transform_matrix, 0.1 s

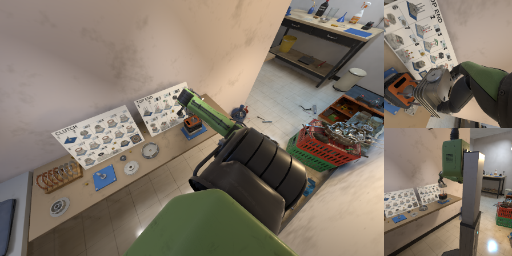R 491 -504 309, -16 -56 -81, 97 -26 -1, 69, tips 16 7 124, 25 91 125, 7 91 125, -11 43 56. Base. Head -49 54. Camera 100 -57 875, 38 -44 -81, -75 -66 0
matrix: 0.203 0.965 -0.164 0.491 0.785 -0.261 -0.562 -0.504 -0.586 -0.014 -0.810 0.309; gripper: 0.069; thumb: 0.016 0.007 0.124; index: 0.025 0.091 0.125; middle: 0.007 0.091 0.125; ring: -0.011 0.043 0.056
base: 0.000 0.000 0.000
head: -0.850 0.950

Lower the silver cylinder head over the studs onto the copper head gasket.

matrix: 0.206 0.965 -0.164 0.490 0.780 -0.263 -0.568 -0.502 -0.591 -0.011 -0.806 0.313; gripper: 0.055; thumb: 0.019 0.064 0.104; index: 0.022 0.058 0.121; middle: 0.006 0.061 0.118; ring: -0.010 0.043 0.056
head: -0.848 0.950
